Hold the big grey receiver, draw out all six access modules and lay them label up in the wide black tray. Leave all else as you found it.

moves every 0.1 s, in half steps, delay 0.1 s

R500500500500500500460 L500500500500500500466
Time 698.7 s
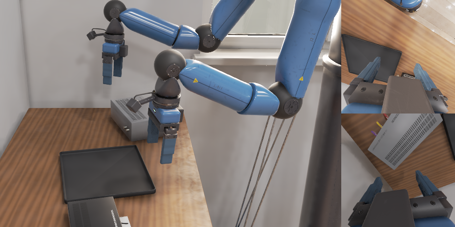C523 R452632630495600497478496403094e532594637 L495640513490599504535507407094e574608528

R507500497494512501460 L497500510502498501500
R516502492484530501460 L493498527506494502500
R528504488478540499500 L487498545507490500500
R538506485476546500460 L483496557507488500500
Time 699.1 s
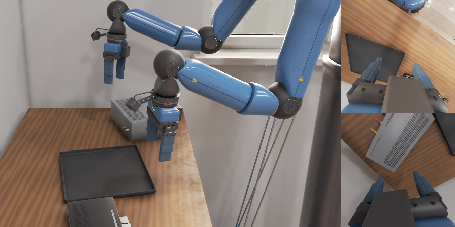C523 R456632628493599488460486409069e536597638 L493640518489599507539511408073e573608529

R546506481476548500460 L481494570509490501500
R550508479474548501466 L479494581510490500500
R554508477473550500500 L477492587510488497500
R559510476474552498500 L475490593508488496500
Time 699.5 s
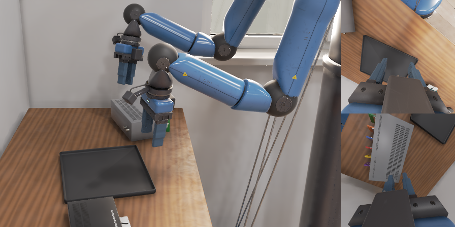C523 R466634624485595473430470435020e551604640 L488638535489599512547516413060e570607531

R562510476471552499500 L474490597509490494500
R565510475471554499500 L473488602510490493500
R566510476471554499500 L474486604510488490500
R565510475471552499500 L475484603510488490500
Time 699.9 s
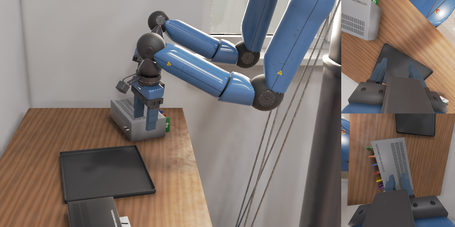C523 R481636619472588462411461476020e573609640 L482636558494598518555518419060e561604536

R565510475471554499500 L477482604508490489500
R565508475470554498500 L477482604509490487500
R562508478470552498500 L476480601508490486500
R560510479470550498500 L479478598506490485500
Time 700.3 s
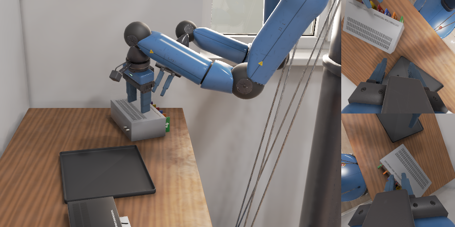C523 R495638613456580458410462522020e598608640 L477632581502597523563517424060e549598545

R557508479470550498500 L481478595507492483500
R553508481470550498500 L482480590507492483500
R548506485470548498500 L483480582507490483500
R541504488471544499500 L486480574506490482500
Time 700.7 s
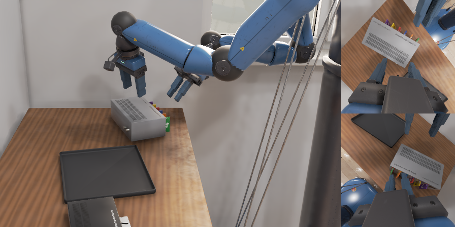C523 R506640609442571460426474562020e619602645 L473628601513595528570511430060e537589554

R532504486470542498500 L489482563506492482500
R523504489470540498500 L491486553506492482500
R511504491471538499500 L495490538506492482500
R501500491471536499500 L498492523504494484500
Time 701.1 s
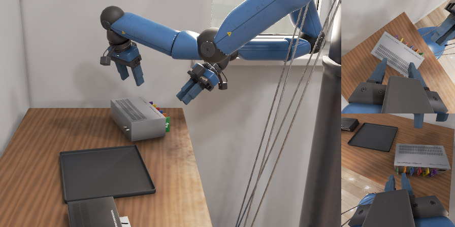C523 R512641607431563465449491585020e627597656 L471625613525591533576503435060e529579560

R497498493478526499500 L497494510504496488500
R497498498490510500500
R500500500497502500500
L503500500
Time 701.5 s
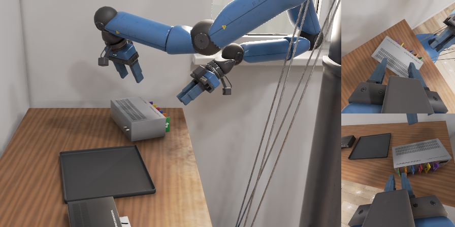C523 R511640607427560467459500591020e626596659 L471624614529589535577500436060e526576561

hold
R500500500
R500506500 L500504500
R500518500e500518500 L500518500e500518500
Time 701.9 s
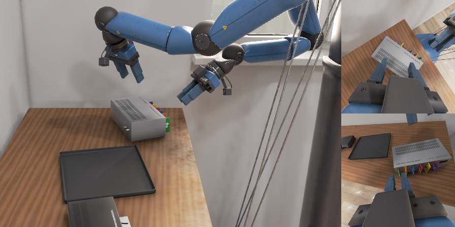C523 R511641607427560467459500591020e626596660 L471625614529589535577500436060e527577561

R500534500e500536500 L500534500e500536500
R500546500e500544500 L500546500e500544500
R500548500e497542500 L498548499e500542500
R498546499e497542500 L500546500e500542500
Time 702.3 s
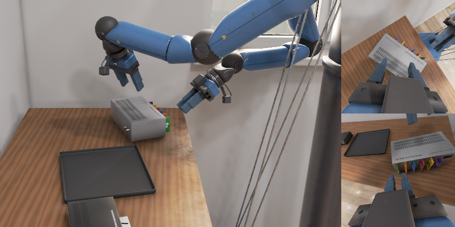C523 R511651607427560467459500591020e626605659 L471634614529589535577500436060e526585561

R500542500e500542500 L500542500e500542500
R500536500e502542501 L500538500e500542500
R500526500e502540501 L500526500e500540500
hold
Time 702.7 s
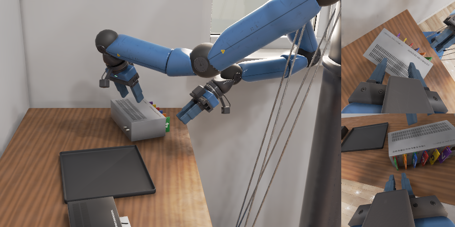C523 R511659606427560467459500591020e626614659 L471643614529589535577500436060e526594561

hold
hold
hold
hold
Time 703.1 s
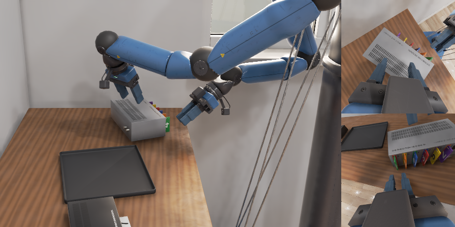C523 R511659607427560467459500591020e626614659 L471642614529589535577500436060e526595561

R494504495 L501522498
R486508492 L503542500
R484510491 L503542500
R486508492 L500532500
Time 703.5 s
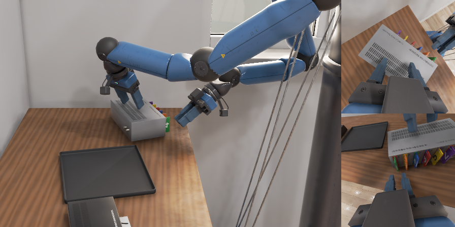C523 R509660605427560467459500591020e623616659 L471649614530589535577500436060e527595561

R486508492 L500526500
R485508494 L500530500
R487506498 L501532498
hold
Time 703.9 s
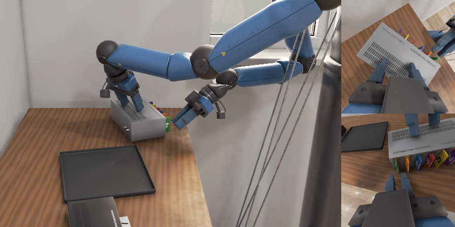C523 R507661604427560467459500591020e621618657 L471650614529589535577500436060e526594561

R494504501
hold
R493502500 L501534498
R481500496 L501536498
R467500491 L501540498
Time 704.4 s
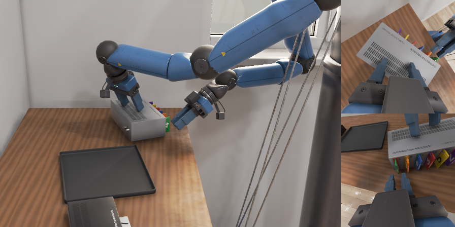C523 R506662603427560467459500591020e619618656 L471650614529589535577500436060e526594561

R465500490
R471500492500502500480
R481502496
R488504499
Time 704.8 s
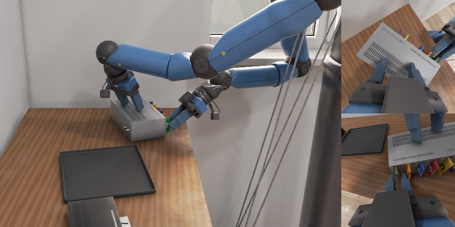C523 R501661601426559468459500591020e615621655 L471650614529589535577500436060e526594561

hold
hold
hold
hold
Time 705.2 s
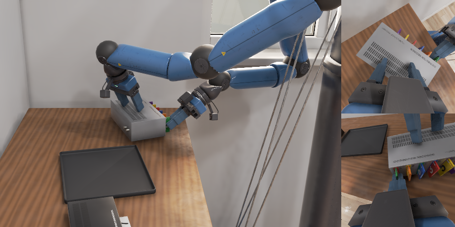C523 R500661601426560468460500591004e615621654 L471650614529589535577500436060e526594561

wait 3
R502502501
R509500504
R515500506
R517500507
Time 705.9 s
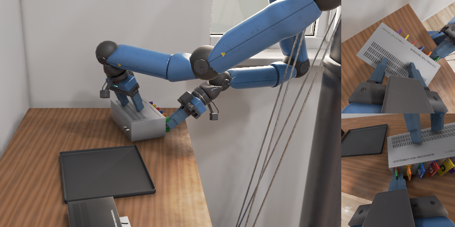C523 R501661601426559468460500592004e615620655 L471650614530588536577500436060e526594561

R517500507
L498540499
hold
L500540500
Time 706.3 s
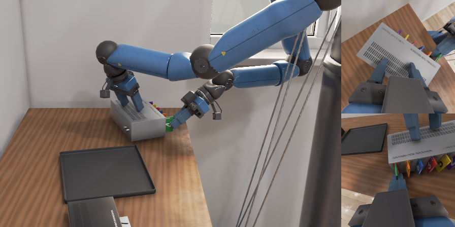C523 R503661603426560468460500592004e617619656 L471650614529589535577500436060e526594561

R500502500
R520502510
R545502520
R560502526
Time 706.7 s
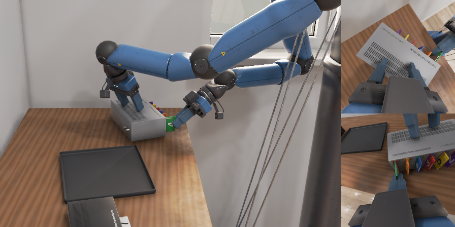C523 R508661605426560468460500592004e622617659 L471650614530589536577500436060e526594561

R562500527
R553496526 L501540498
R544488517498498496500
R530482492489496492500
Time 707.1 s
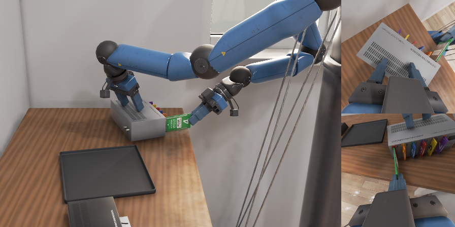C523 R521659610427560467459501591004e633609665 L471650614529589535577500436060e525594561

R518480468479496488500
R498480452472498485500
R478482442468500482500
R456484434467504484500
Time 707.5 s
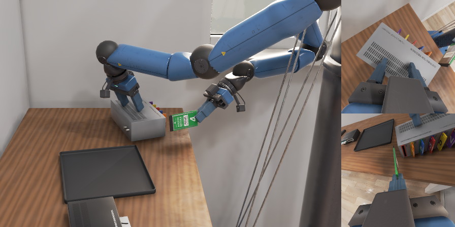C523 R524655602433560456459519589004e632608667 L471650614529589535577500436060e526594561

R439486431466506483500
R426488432467510481500
R416488432466514478500
R410490433464516479500
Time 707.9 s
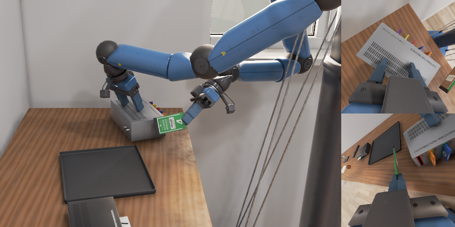C523 R509651584438555445471549582004e613621657 L471650614529589535577500436060e526594561

R407494438464518479500
R404496441466522478500
R402496444466522478500
R403498447465522477500
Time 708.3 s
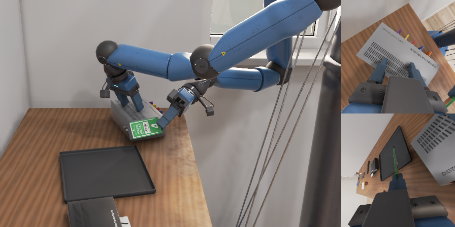C523 R489649570437550440493573568004e594627646 L471650614529589535577500436060e526594561

R401500449465524477500
R401502449465524477500
R400506450465524477500
R402508454466526478500
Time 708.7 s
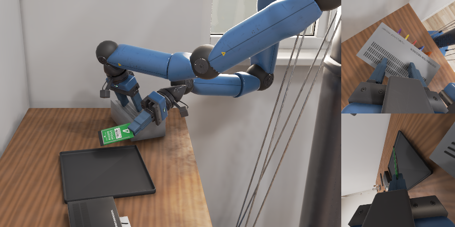C523 R468649558435544439517588545004e575627635 L471650614529589535577500436060e526594561

R407510458466526478500
R420512464468524479500
R432516471468522479500
R451520479471522479500
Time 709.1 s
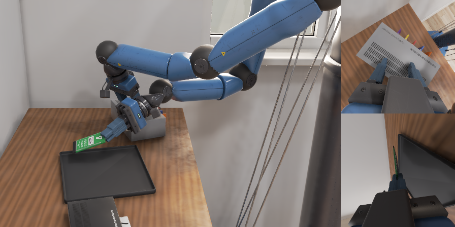C523 R451650550430540440538591517004e560624626 L471650614529589535577500436060e526594561

R468522489474520481500
R484516498484512488500
hold
R493506503
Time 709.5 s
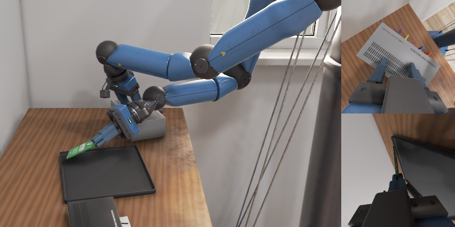C523 R448652548428539442547588502004e557623624 L471650614529589535577500436060e526594561

hold
R493508503
R495520506
R497530510501502498540
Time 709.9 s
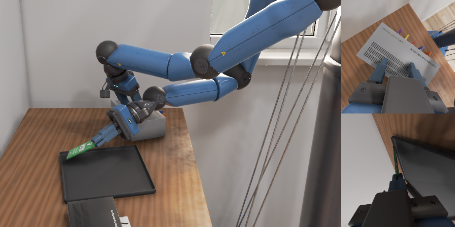C523 R448654548428539442547588502004e557623624 L471650614529589535577500436060e526594561

R496524509501502498540
R495512504500500500540
R493506503498500499540
R494506501498500499540
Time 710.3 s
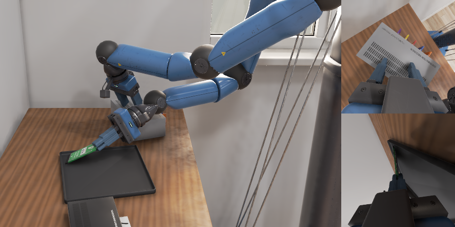C523 R448656549428539443547588502013e558623624 L471650614529589535577500436060e526594561

R494504501500500500540
R494506501501500498540
R492506501501500498532
R492504501
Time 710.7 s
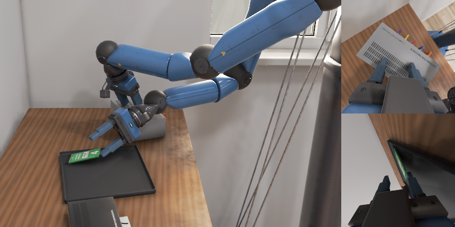C523 R449656549428540443547588502064e558623624 L471650614529589535577500436060e526594561

hold
R494504501498500499500
R494506501
hold
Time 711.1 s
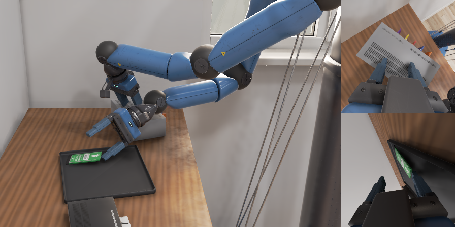C523 R449656549428539443547588502074e558623624 L471650614529589535577500436060e526594561

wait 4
R490508503
R486510502
hold
hold
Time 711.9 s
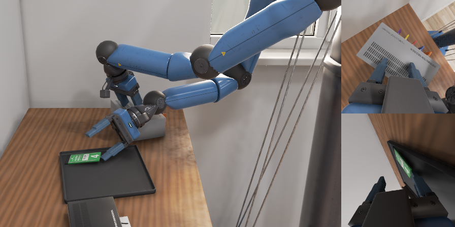C523 R448656549428539443547588502074e557623624 L471650614529589535577500436060e526594561

hold
R504506501499500477500
R515504503501498461500
R531492515511492485500
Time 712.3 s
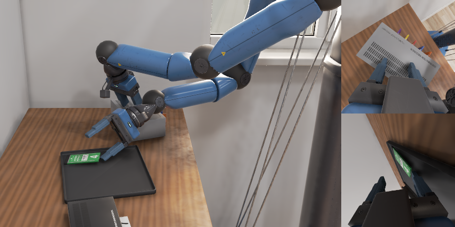C523 R449656549433547443556583502074e556622624 L471650614529589535577500436060e526594561

R550480526519484514460
R565476540525480528460
R571474549528478530460
R573478555532478528460
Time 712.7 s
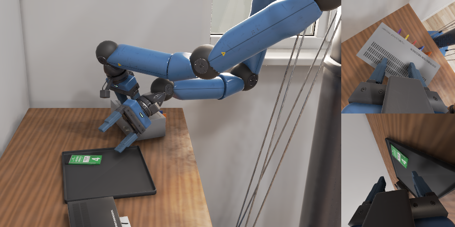C523 R462651556435549442546586521063e571627632 L471650614529589535577500436060e525594561

R573480560533478529464
R574482565536476529500
R572486571539478528500
R569492575540478526500
